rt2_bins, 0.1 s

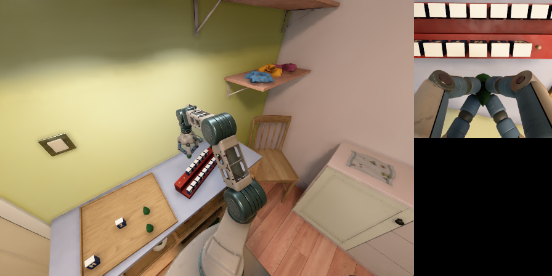R 564 -203 974, 0 0 -100, 46 89 0, 15, tips 0 -17 157, 18 0 158, 0 17 157, -18 0 157. Base. Camera 6 108 1580, 61 -50 -62, -64 -77 0

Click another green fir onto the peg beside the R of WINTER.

0 129 106 128 128 128 128 254 128 128 128 128 128 128 128 128 128 128 128 128 128 128 128
